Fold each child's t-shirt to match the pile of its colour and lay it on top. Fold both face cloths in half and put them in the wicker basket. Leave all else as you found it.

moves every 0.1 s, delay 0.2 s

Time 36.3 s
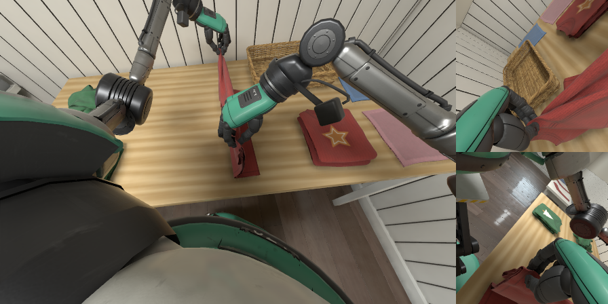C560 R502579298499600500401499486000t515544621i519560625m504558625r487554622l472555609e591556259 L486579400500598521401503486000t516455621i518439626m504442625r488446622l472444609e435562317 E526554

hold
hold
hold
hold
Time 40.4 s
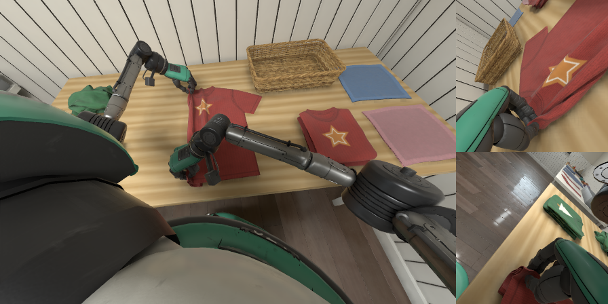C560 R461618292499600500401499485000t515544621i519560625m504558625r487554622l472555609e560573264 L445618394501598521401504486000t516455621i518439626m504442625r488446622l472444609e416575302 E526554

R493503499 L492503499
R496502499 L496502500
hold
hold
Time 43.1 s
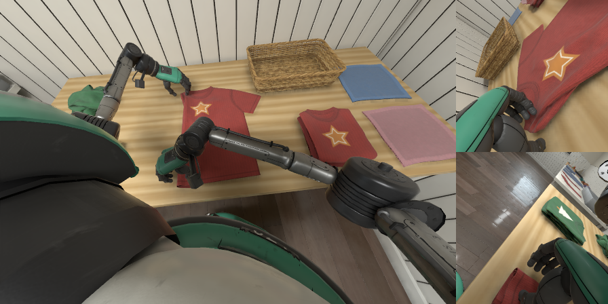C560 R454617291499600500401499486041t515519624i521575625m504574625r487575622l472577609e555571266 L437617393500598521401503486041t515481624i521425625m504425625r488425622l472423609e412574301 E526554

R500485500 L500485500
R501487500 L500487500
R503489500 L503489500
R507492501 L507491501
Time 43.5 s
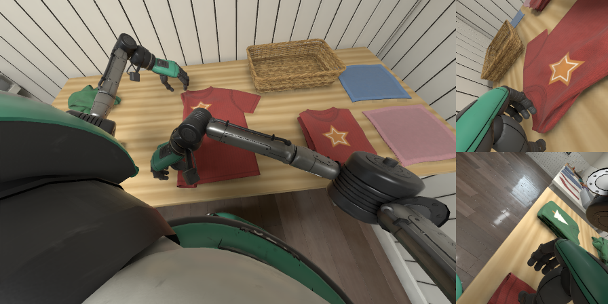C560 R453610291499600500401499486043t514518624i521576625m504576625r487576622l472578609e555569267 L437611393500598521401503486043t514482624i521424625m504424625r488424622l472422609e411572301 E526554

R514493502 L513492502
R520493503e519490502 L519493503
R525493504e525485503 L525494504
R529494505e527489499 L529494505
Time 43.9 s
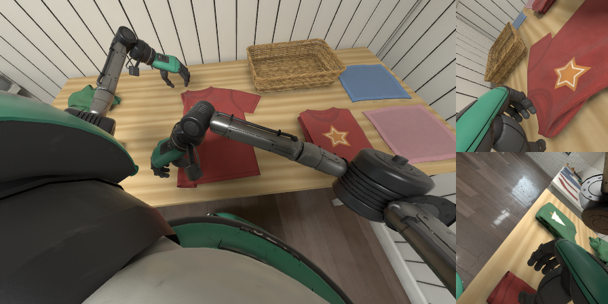C560 R458606291499600500401499486043t514518624i521576625m504576625r487576622l472578609e560567268 L441607394500598521401503486043t514482624i521424625m504424625r488423622l472422609e413572302 E526554

R533495505e527496494 L532494505
R535495506e528498491 L534493505
R536495506e528498490 L536494504
R537496506e527497489 L536495505
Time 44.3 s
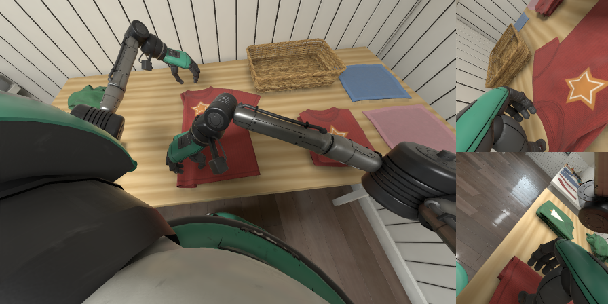C560 R471604293499600500401499486043t514518624i521576625m504576625r487576622l472578609e572564266 L454604396500598521401503486043t514482624i521424625m504424625r488423622l472422609e419572306 E526554

R537496506 L535496505
R535496506e521502486 L534496505
R531496505e518504486 L531496504
R528497504 L527496504
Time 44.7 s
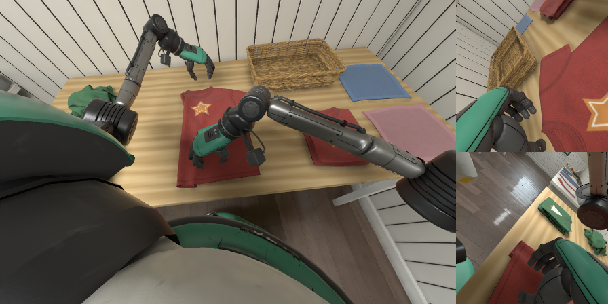C560 R486602296499600500401499486043t514518624i521576625m504576625r487576622l472578609e583563260 L469602398500598521401503486043t514482624i521424625m504424625r488423622l472422609e427572310 E526554

R523498503 L522497503
R518498503 L517497503
R510498502 L510497502
hold
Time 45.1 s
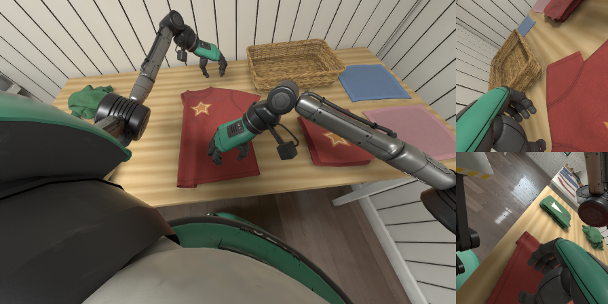C560 R498601298498600500401498486043t514518624i521576625m504576625r487576622l472578609e589564256 L480601400500598521401503486043t514482624i521424625m504424625r488423622l472422609e432570312 E526554

hold
hold
hold
R500505500 L500505499
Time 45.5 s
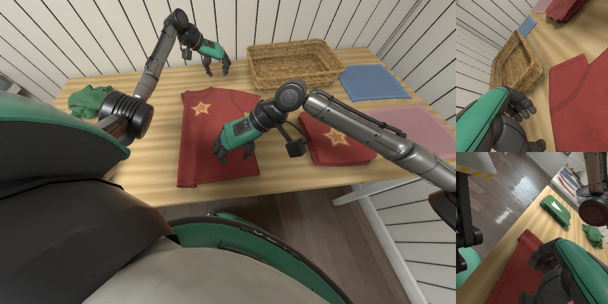C560 R499600298499600500401499485043t514518624i521576625m504576625r487576622l472578609e590563256 L482600400500598521401503486043t514482624i521424625m504424625r488423622l472422609e433570312 E526554

R500510500 L501510499
R499514500 L502514499
R499517500 L502517499
R500519501 L502519498
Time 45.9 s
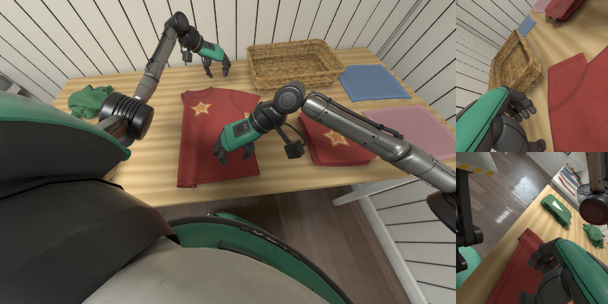C560 R499603298499600500401499486043t514518624i521576625m504576625r487576622l472578609e589565255 L482603400501598521401503486043t514482624i521424625m504424625r488423622l472422609e433571312 E526554

R500519501 L503520498
R499519500 L503520499
R499519500 L502519499
R500517500 L501516499
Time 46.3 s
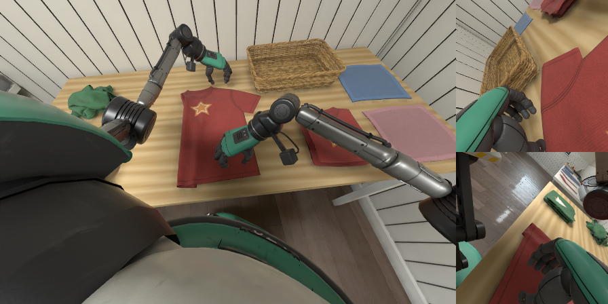C560 R499611299499600499401499485043t514518624i521576625m504576625r487576622l472578609e588568254 L484612399500598521401503486043t514482624i521424625m504424625r488423622l472422609e435574310 E526554

R500514500 L501513499
R500511500 L501510499
R500510500 L500509500
R500508500 L500508500
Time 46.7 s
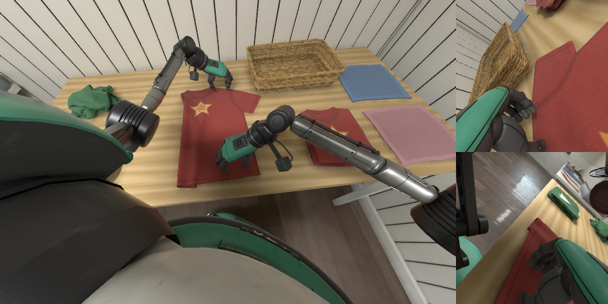C560 R499618299499600499401499485043t514518624i521576625m504576625r487576622l472578609e587571253 L484619399501598521401503486043t514482624i521424625m504424625r488423622l472422609e435575309 E526554

R500507500 L500506500
R500506500 L500505500
R500504500 L500504500
Rt501499500
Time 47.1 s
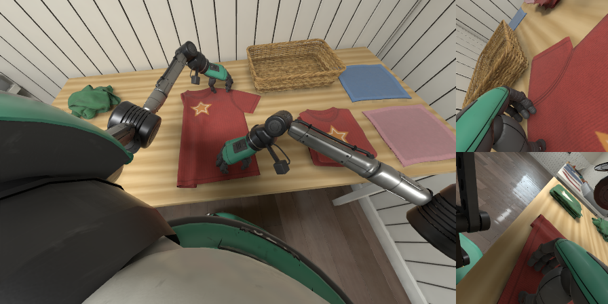C560 R499622299499600500401499485043t514518624i521576625m504576625r487576622l472578609e586572252 L484622399501598521401504486043t514482624i521424625m504424625r488423622l472422609e436576309 E526554

R500504500 Lt501500500
hold
Rt501500501 Li500500501
Lt502500500
Li500499501
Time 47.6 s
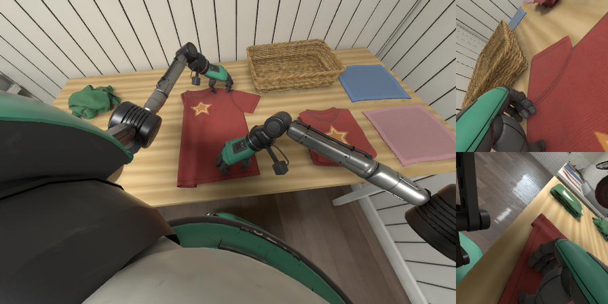C560 R499622299499600500401499485044t514517624i521576625m504576625r487576622l472578609e586572253 L484622399500598521401503486043t514482624i521424625m504424625r488423622l472422609e436576310 E526554

Rt501502500i500498500m500498500r500498500l500498500 Lt501498500i500501500m500502500r500502500l500501500
R500504500t501507499m500499500r500494500l500494500e501499500 L498503500t501494500i500504500m500501500r500506500l500506500
R499503500t501515497i500493499m500497499 L497503499t501487498i500507498m500503499r500506500
R498503499t502526494i499488498m500494499 L496503499t502477495i500513497m500505499r500505500
Rt503530491i499484497m500491498r500498500l500498500 L496503500t503471491i500516496m501509498r500504500l501503500
R498501499t503523492i499486497m500491498r500496500l500496500 L496502500i500513498m501508499r500504500l500504500
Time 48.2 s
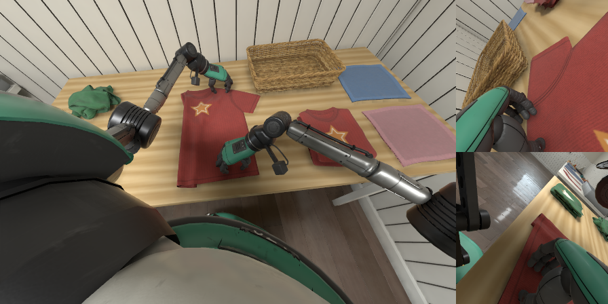C560 R499622299499600500401499485031t515526623i521571624m504573624r487571622l472573609e586571253 L484622399501598521401504486032t515474623i521429625m504427624r488429622l472427609e436576309 E526554

R498501500t501511496i500491498m500493499r500494500l500494500 L497501499t501489496i500509498m500507499r500505500l500506500
R498500500t500500501i500496499m500496500r500493500l501493500 L497501499t500498501i499505500m500505500r500506500l500506500
R498500500t499497503i500497500m500498501r500494500l501494500 L497501499t500501502r500505500l500505500
R498500500t499495503 L496501500t500503502i500504500r500505500l500504500
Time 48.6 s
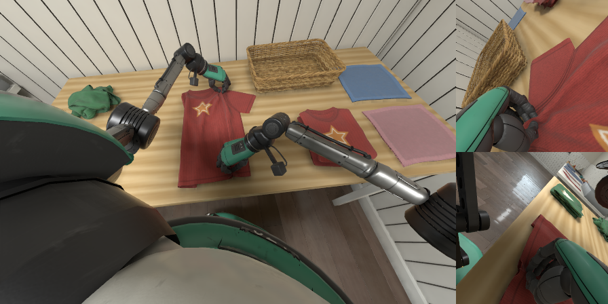C560 R498623299499600500401499485000t517548617i520560623m504563623r487566622l472568610e586572253 L482622399501598521401504486001t517454618i521440623m504436623r488434622l472433610e435576309 E526554

R498500500m500499501r500496500l500497500 L496501500t500503502m500502501r500504500l500504500
R498500500t500496502m500499501l500497500 L496501500t500503502m500501501r500503500
R498501500t500499501i500498500m500498500 L497502499t500500501m500502500r500502500l500503500
R498501500t500505499i500496500m500497500r500498500l500498500 L497501499t500494498i500505499m500503499r500502500
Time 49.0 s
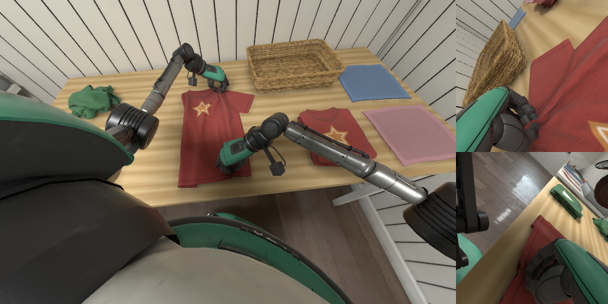C560 R497623299499600500401499485000t516545620i520558623m504561624r487560622l473562610e585572253 L481622399501598521401504486002t516457620i521442624m504439624r488441622l472438610e434576309 E526554

R498501499t501509497i500494499m500496499 L496501499t501491497i500506499m500504499r500502500l500502500
R498501499t501515494i500491497m500495499r500498500l500498500 L496502500t501487494i499509497m500504499r500502500
R497501500t502516492i500489496m501494498r500498500l500497500 L496502500t502483492i499512496m500505499r500502500l500502500
Rt502515492i500488495m501494498r500497500 L496502499t503480490i499514495m500506498
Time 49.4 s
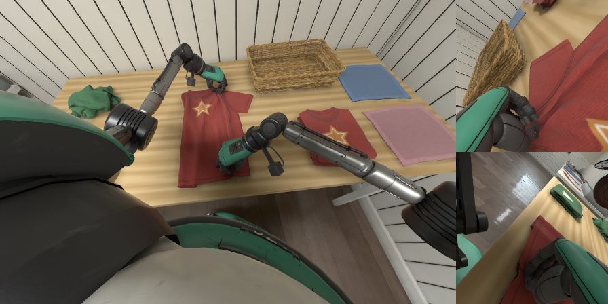C560 R496622298499600500401499485000t516547619i520556624m504558623r487558622l473560610e585572254 L480622398501598521401504486000t516457621i521443624m504442624r488443622l472441610e433577308 E526554

R498500500t503516492i499486495m500495499l500497500 L496502499t503478489i499515494r500502500l500502500
R498500500t503516491i499485494r500498500 L496502500t503477488i499517494m500506498r500502500l501502500
R498500500t504516492m500496499r500498500 L496502500t503476488i499517493
Rt504517491i499484493m501495498r500498500l500498500 Li500518493m500506498r500502500l500502500
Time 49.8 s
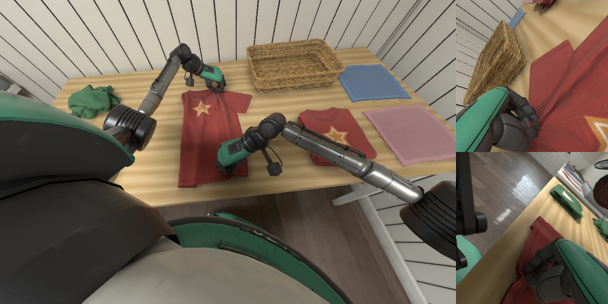C560 R495622298499600500401499485000t515551618i521556624m504554623r487555622l472556610e584572254 L479622398501598521401504486000t516456621i520443624m504444623r488445622l472443610e433577308 E526554

Lt504475487i500519492m500506497r500502500l500502500
Rm500495498r500498500 Lt504475487m501507497
hold
Rt503517491l500499500
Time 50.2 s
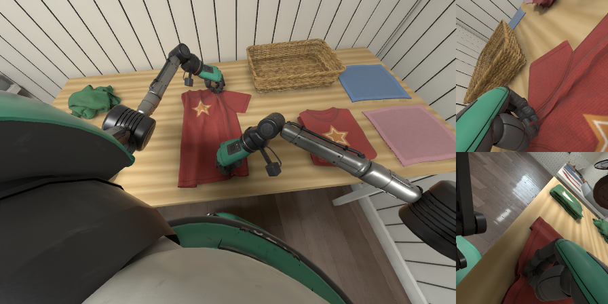C560 R495622298499600500401499485000t516552619i523555624m505553623r487553622l472554610e584572254 L478622398501598521401504486000t515456621i518442625m504445623r488448622l472445610e432577308 E526554

Rm501495498
Rt500490506i498498501m500499502r500495500l500495500
Rt500491506
Rt500493504i498497500m500498501
Rt500499502i499494500m500496501
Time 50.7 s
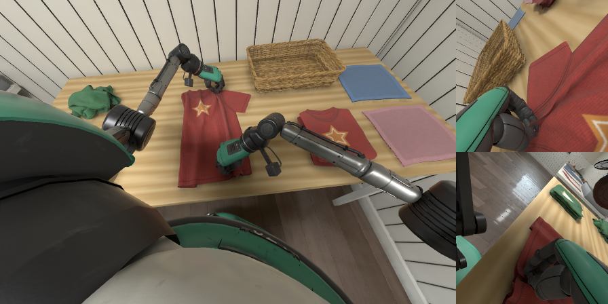C560 R495622298499600500401499485000t515549621i522556625m504552625r487549622l472551610e584572254 L478622398501598521401504486000t514456621i517442625m504446623r488448622l473446610e432577308 E526554

R499500500t500501501m500495500 L498499500
R498497500i500492499 L497497500l500501500
R496494499t501508497i499490497m500496498 L496494500
R495491499t503524490i498482493m501492496 L496491500
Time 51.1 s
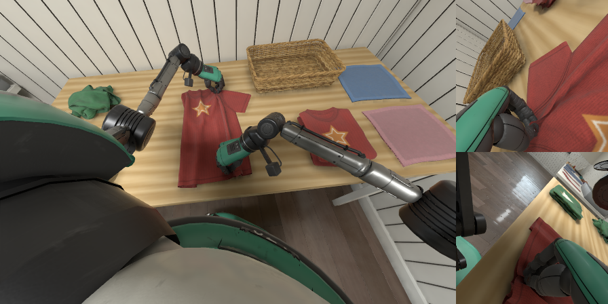C560 R494622298499600500401499485000t515545625i522554627m504549626r487547622l472549610e584572254 L478622398501598521401503486000t514456621i517442625m504446623r488448622l473446610e432577308 E526554

R495489499t505535481i497476489m502489493 L495489500
R494488498t505535482i495477489 L494488499
R493489498m502490494 L493489499
R495493499t502491502i499501500m502504500r500504500l500504500 L495494499
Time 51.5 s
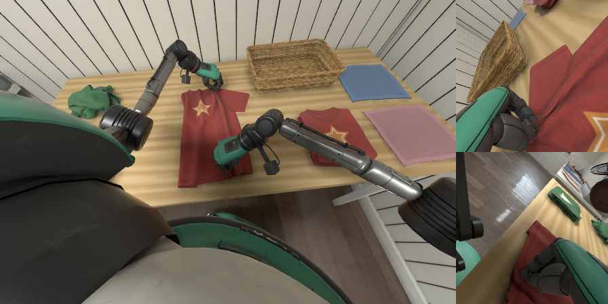C560 R493618298499600500401499486000t514552622i523549625m502546625r487547622l472549610e583571256 L476618398500598521401503486000t514456621i517442625m504446623r488448622l473447610e430576308 E526554

hold
Rm500503500 L500499500
Rt502504498i498492497m500498499
Rt501507496i498491497 L500500500
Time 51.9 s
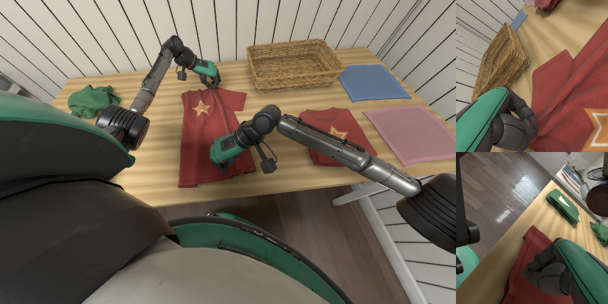C560 R491616297499600500401499485000t514552622i523552626m504549624r487550622l472552609e583570256 L474616398500598521401503486000t514456621i517442625m504446623r488448622l473447610e429576308 E526554

Rt500500498i499495498m499500500
Rt500493501i500499500m500502501
Rt499492501i501501500m500502501
Rt499494500i501500500
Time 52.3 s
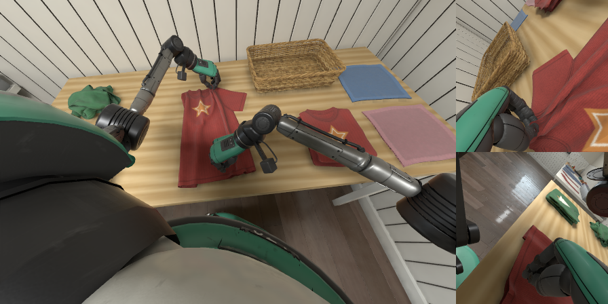C560 R491616297499600500401499485000t514551621i523550625m503548624r487550622l472553610e583570256 L474616398500598521401503486000t514456621i517442625m504446623r488448622l473447610e429576308 E526554

Rt498494501i501501501m499503502r500501500
R501500500t498490501i501505501m498507502r500504500l500503500
R502500501t497484502i501510502m498509502r500507500l501505500
R502500501t497481502i501514503m499510502r501507499l500506500
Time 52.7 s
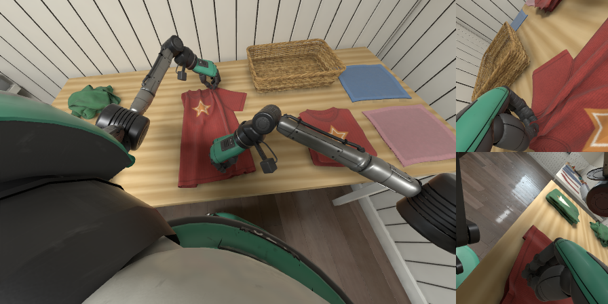C560 R491616297499600500401499485000t514549620i524551626m503547624r487551622l472553610e583570256 L474616398500598521401503486000t514456621i517442625m504446623r488448622l473447610e429576308 E526554

R503500501t499489502i501508502m501507501r500505500l500505500
R503500502t501492502i500506500m501509501r500507500l500508500
R504500502t502497501i499507500m501507500
R504500502t502495501i499509499m501507500r500507500l500507500
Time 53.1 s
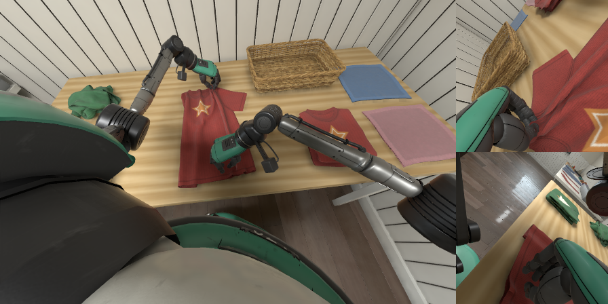C560 R492616298499600500401499485012t512532622i525559628m503558626r487559621l472560610e584570256 L474616398500598521401503486000t514456621i517442625m504446623r488448622l473447610e429576308 E526554

R504500501t501499500i499508499m501502499r500502500l500503500
R503501501t501494501i499509499m500506500r500506500l500506500
R503501502t501498501i499503499m500502500r500502500l500502500
R504500502t501493501i499506499m500507500r500507500l500507500
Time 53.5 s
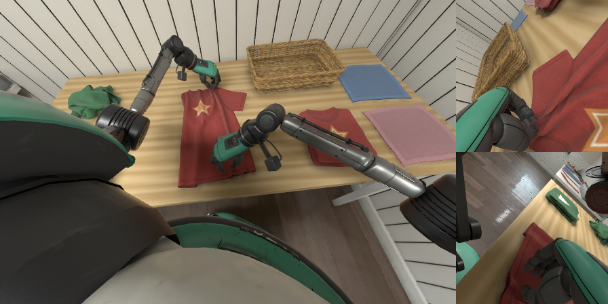C560 R494616299499600500401499486023t514528623i523566627m504565626r487565622l473567610e584570255 L474616398500598521401503486000t514456621i517442625m504446623r488448622l473447610e429576308 E526554

R504500502t501497500i499502498m500503499r500504500l500504500
R504501502t501494500i499506498m500507499r500507500l500507500
R504501501t500498500i499502499m500502499r500502500l500503500
R504501501t500494500i500506500m500506500r500506500l500506500
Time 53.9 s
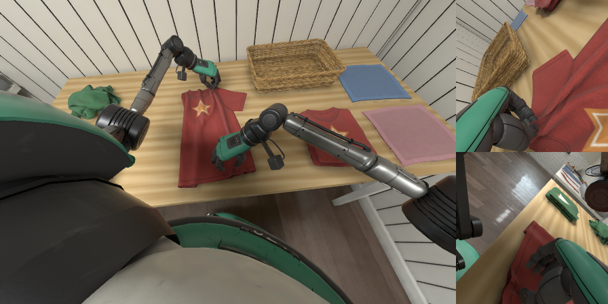C560 R495616300499600500401499485035t515522624i522572626m504571625r487572622l473574610e585570255 L474616398500598521401503486000t514456621i517442625m504446623r488448622l473447610e429576308 E526554

R503501501
R503501501t500493500i500507500m500507500r500507500l500507499
R502501501t500496500i500504500m500504500r500504500l500504499
R502502501t500494500i500506500m500506500r500506500l500504500
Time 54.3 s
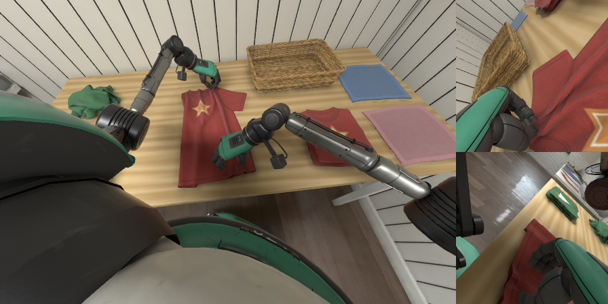C560 R497617300499600500401499485046t515516624i521578625m504577625r487578622l472580610e585570255 L474616398500598521401503486000t514456621i517442625m504446623r488448622l473447610e429576308 E526554

R501503500
R501503500l500502500
R501504500l500502500
R500506500
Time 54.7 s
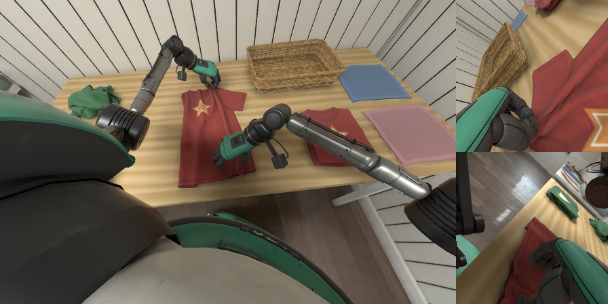C560 R497618301499600500401499485059t515510624i521584625m504584625r487584622l472585609e585570254 L474616398500598521401503486000t514456621i517442625m504446623r488448622l473447610e429576308 E526554

R500506499
R500506499
R500505500
R500505500
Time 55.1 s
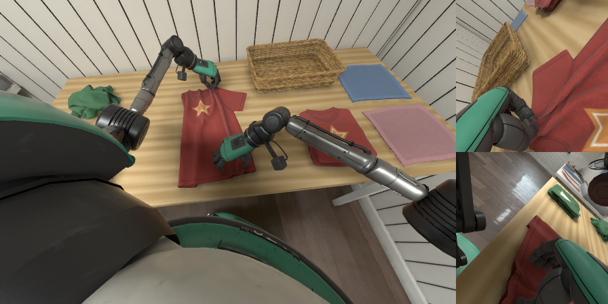C560 R498620300499600500401499485060t515510624i521584625m504584625r487585622l472587609e585571254 L474616398500598521401503486000t514456621i517442625m504446623r488448622l473447610e429576308 E526554

R500504500
R500504500
R500504500
Rt500500501
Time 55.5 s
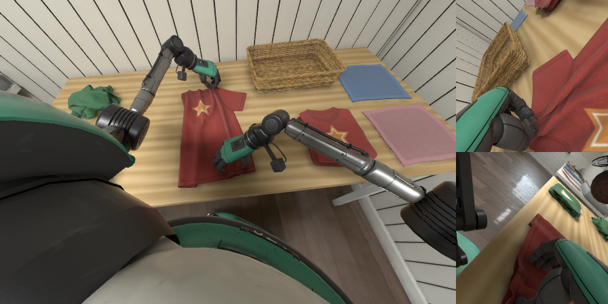C560 R498622301499600500401499485060t515509624i521584625m504584625r487585622l472587609e585572254 L474616398500598521401503486000t514456621i517442625m504446623r488448622l473447610e429576308 E526554

L500500500
hold
hold
hold
R500504500i500499500r500496500l500496500
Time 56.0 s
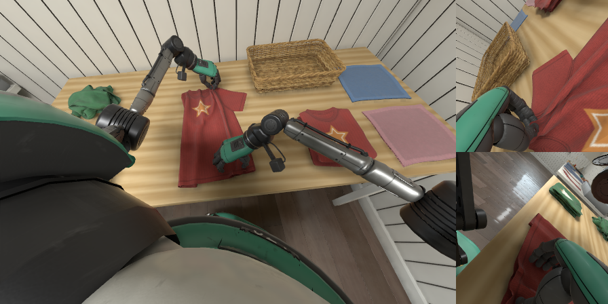C560 R498622301500600500401500485060t515509625i521584625m504584625r487585622l472587609e585572254 L474616398500598521401503486000t514456621i517442625m504446623r488448622l473447610e429576308 E526554

R499504500t500509500i500495500m500498500r500494500l500494500
Rt501521497i499489499m501494499
R499504499t502535493i499483498m501491499
R498504499t503536490i499482497m500489498r500495500l500496500
R497503499t502520494i500487498m500489499r500491500l500491500
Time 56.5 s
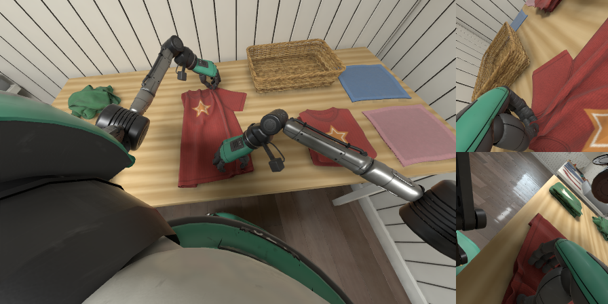C560 R497622301500600500401500485035t515526622i520573624m504579624r487579622l472581609e584572254 L474616398500598521401503486000t514456621i517442625m504446623r488448622l473447610e429576308 E526554

R498501499t500502501m500492500r500489500l500489500
R499501499t499493504i500498501r500492500l500491500
R499501499t499490504i500502501m500500501r500497500l500497500
R499501500t499486504i500506501m500502501r500502500l500502500
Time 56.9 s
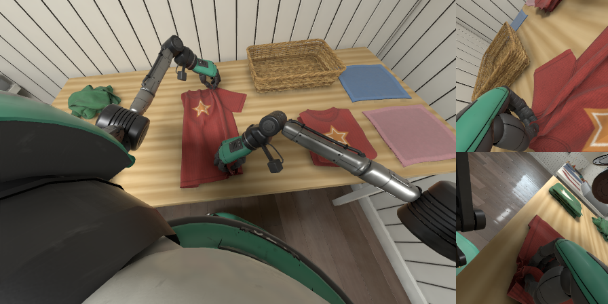C560 R496623300499600500401499485009t517542619i520562623m504568623r487568622l472570609e584573254 L474616398500598521401503486000t514456621i517442625m504446623r488448622l473447610e429576308 E526554

R498501499t499483504i501509502m500504502r500504500l500505500
R498501499t499487504i501506502m500502502r500502500l500502500
R498502499t499489503i501503502
Rt499495502i500499501m500498501r500497500l500497500
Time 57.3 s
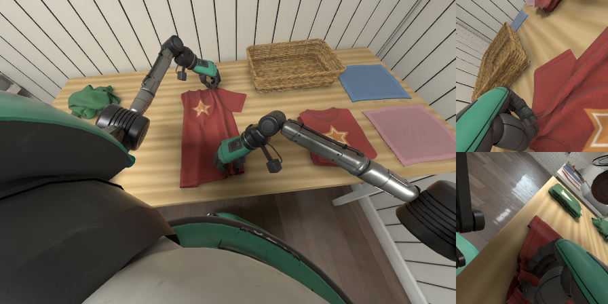C560 R495622300498600500401498485026t516529623i521569625m504570625r487571622l472573609e584572254 L474616398500598521401503486000t514456621i517442625m504446623r488448622l473447610e429576308 E526554

R500503500t500501500i500498499m500499499r500494500l500494500
R499504500t500509498i500494498m500496499r500494500l500494500
Rt501517495i499491497m500495498r500495500l501495500
R498503499t502523492i499488497m500493498
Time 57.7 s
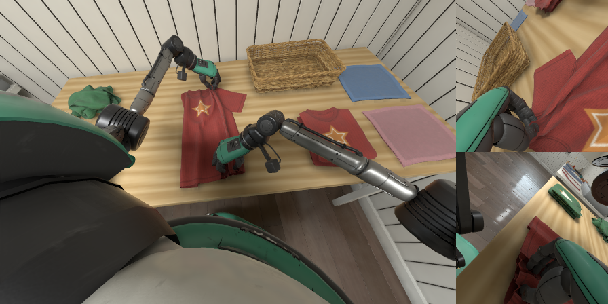C560 R495622300499600500401499486024t516529624i521567625m504568625r487565622l472567609e583572255 L474616398500598521401503486000t514456621i517442625m504446623r488448622l473447610e429576308 E526554

R498502499t503525489i499487496m500493497
R498501499i500489496m500494498r500499500l500499500
R498501499t502518492i500488496m500494499r500498500l500498500
R498501499i500487496r500498500
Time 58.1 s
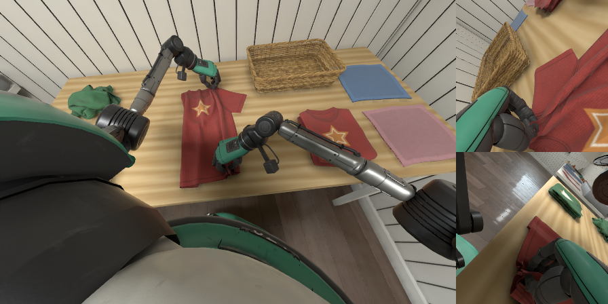C560 R494623300499600500401499485002t516544619i520561623m504562623r487563622l473565609e583573255 L474616398500598521401503486000t514456621i517442625m504446623r488448622l473447610e429576308 E526554

R498501499t502519491m500494499r500497500l500497500
R498501499t502520490i499485495m500493498r500497500l500497500
R498501499
R498501499t503521490i499484495m501493498r500498500l500498500
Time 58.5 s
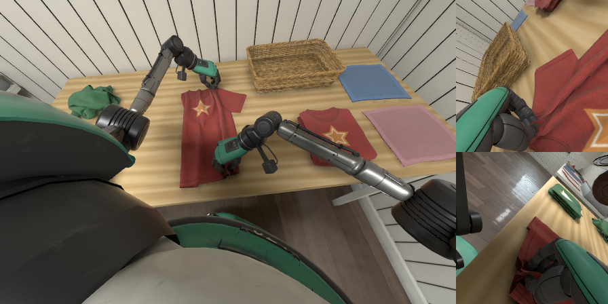C560 R493623300499600500401499486002t516545620i521561624m504561624r487559622l473561609e582573255 L474616398500598521401503486000t514456621i517442625m504446623r488448622l473447610e429576308 E526554

R498501499t503521489
R498501499t503522489m501492497r500498500l500499500
R498502499i500483494l500498500
Rt503523488m500492497
